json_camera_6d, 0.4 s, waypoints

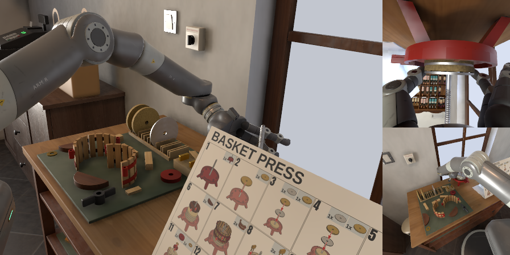R 167 99 899, 54 73 -41, 76 -23 60, 105, tips 0 -59 176, 30 126 156, 0 70 179, -30 127 155. Base. Camera 1316, 3 -93 -38
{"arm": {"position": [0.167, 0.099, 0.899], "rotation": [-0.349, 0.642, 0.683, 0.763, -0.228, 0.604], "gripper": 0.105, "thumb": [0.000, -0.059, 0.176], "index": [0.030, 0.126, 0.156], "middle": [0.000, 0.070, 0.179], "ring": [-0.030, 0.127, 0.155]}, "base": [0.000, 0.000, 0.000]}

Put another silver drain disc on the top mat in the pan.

{"arm": {"position": [0.167, 0.098, 0.899], "rotation": [-0.349, 0.642, 0.683, 0.763, -0.228, 0.605], "gripper": 0.109, "thumb": [0.000, -0.062, 0.176], "index": [0.030, 0.127, 0.156], "middle": [0.000, 0.072, 0.179], "ring": [-0.030, 0.126, 0.155]}, "base": [0.000, 0.000, 0.000]}
